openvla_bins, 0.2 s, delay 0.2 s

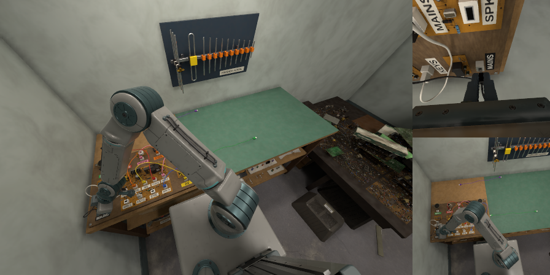R -478 322 622, -57 67 48, 37 73 -58, 8. Base. Camera 745, 0 -62 -78

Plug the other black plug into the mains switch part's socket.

128 131 132 128 129 128 0 128 128 128
